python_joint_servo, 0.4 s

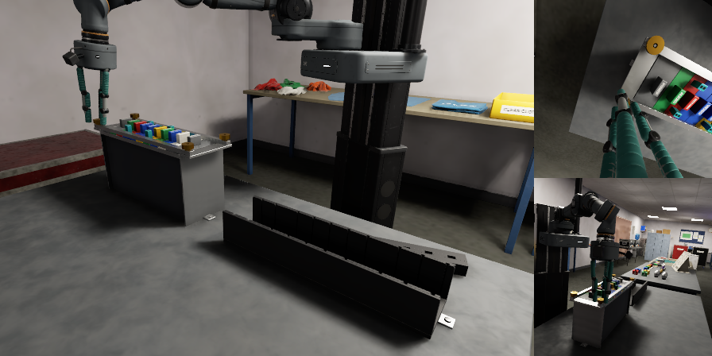R joints 11 -5 75 34 -24 76 56, 765 -95 212, 12 -5 -99, -98 -14 -11, 31. Torso joints 888. Base. Camera 668 967 408, -34 -87 -36, -93 36 2
arm.servo_j([0.187, -0.089, 1.303, 0.599, -0.411, 1.318, 0.982])
arm.gripper.move(0.031)
torso.move(0.888)
base.move(0.000, 0.000, 0.000)

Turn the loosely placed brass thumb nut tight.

arm.servo_j([0.221, -0.130, 1.290, 0.627, -0.403, 1.293, 0.576])
arm.gripper.move(0.000)
